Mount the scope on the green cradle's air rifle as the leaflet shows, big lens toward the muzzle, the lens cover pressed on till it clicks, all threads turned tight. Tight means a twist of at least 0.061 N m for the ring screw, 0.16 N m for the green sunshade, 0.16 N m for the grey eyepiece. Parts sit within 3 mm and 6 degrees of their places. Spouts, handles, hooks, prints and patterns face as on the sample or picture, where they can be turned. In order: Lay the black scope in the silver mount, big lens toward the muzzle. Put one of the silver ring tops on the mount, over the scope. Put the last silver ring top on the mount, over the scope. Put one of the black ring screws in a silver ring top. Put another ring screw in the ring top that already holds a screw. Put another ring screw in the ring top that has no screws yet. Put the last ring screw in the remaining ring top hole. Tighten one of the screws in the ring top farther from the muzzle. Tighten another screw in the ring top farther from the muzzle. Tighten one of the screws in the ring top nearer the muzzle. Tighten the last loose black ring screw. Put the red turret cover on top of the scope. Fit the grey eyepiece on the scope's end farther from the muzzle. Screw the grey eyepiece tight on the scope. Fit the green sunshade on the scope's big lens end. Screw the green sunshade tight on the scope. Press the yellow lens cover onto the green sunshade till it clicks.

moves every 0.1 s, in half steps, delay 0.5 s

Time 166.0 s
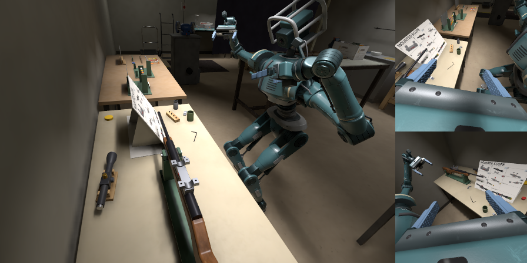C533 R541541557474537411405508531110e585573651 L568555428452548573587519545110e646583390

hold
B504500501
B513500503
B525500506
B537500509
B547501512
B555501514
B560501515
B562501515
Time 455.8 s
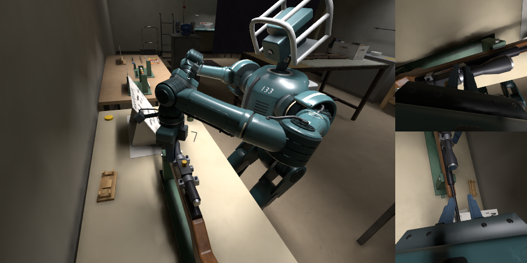C533 R485585423469569434424441473030e494576528 L489602360500600500502500600012e557556330

L499500506500600500500
L499500506500598500500e498500502
L501500504500560500500
L500500500500522500500
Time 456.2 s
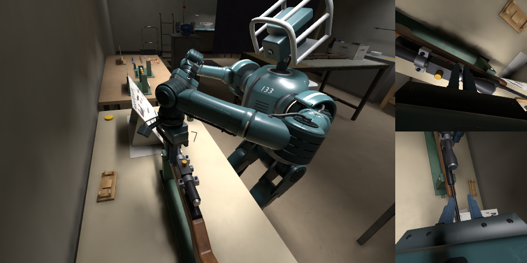C533 R485585423470569434424441473030e494576528 L489602359500600501438499579007e558555330

hold
hold
L502500502500544500500
L503500504500574500510
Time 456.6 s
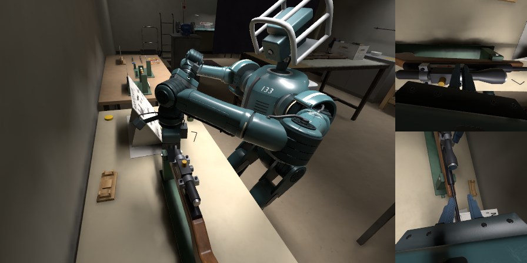C533 R485585423469569434424441473030e494576528 L489602361500600501500499600006e557556331

L500500500500514500506
L500500498500436500500
L502500500500400498500
L501500496500394498500
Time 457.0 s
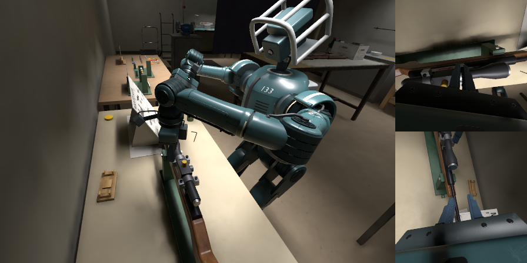C533 R485585423469569434424441473030e494576528 L489602361500600501509499600006e557557331

L501500494500394500500
L503500493500408500488
L502500500500484500500e504494499
L499500504500564500500
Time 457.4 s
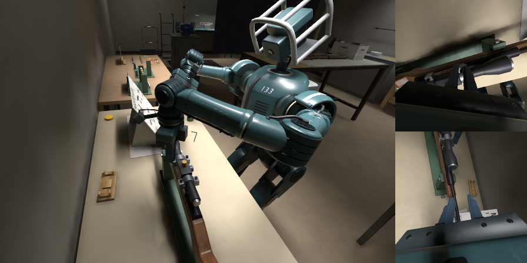C533 R485585423469569434424441473030e494576528 L489602361500600500501500600012e557556331

L499500506500600500500
L499500506500606500500
L501500506500606500500
L503500506500590500510
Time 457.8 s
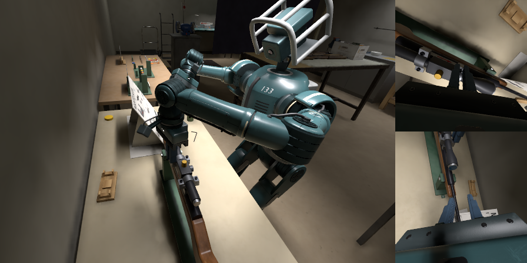C533 R485585423470569434424441473030e494576528 L489602359500600500438500579007e558555330

L502500500500516500506
L499500496500436500500e506490499
L502500498502400500500
L501500496500394500500
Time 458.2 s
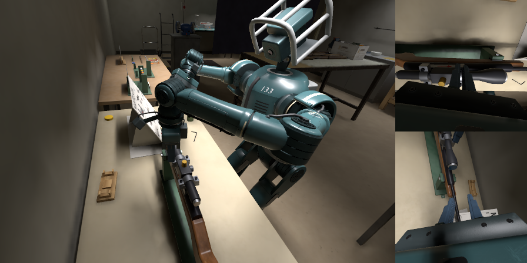C533 R485585423469569434424441473030e494576528 L489602361501600500507500600006e557557331

L501502494500394500500
L501500494500408500488
L500498498500484500500
L499500504500564500500
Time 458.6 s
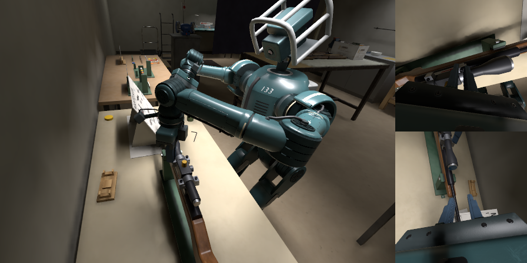C533 R485585423469569434424441473030e494576528 L489602361500600500501500600012e557556330

L499500506500598500500
L499500506500606500500e496502503
L501500506500606500500
L503500506500590500510
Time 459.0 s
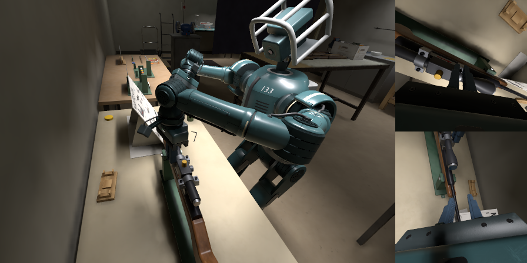C533 R485585423470569434424441473030e494576528 L489602359500600500438500579007e558555330

L502500500500516500506
L501500496500436498500
L502500500502400498500
L499500496500394500500
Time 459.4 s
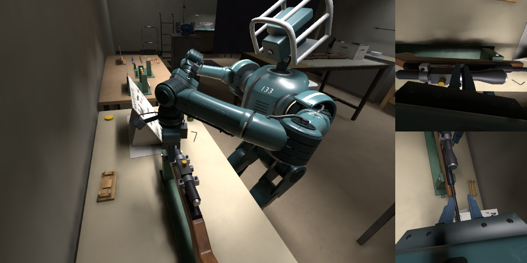C533 R485585423469569434424441473030e494576528 L489602361500600500507500600006e557557331

L501500492500394500500
L503500493500410500488e506488499
L500500500500484500500
L499500504500562500500
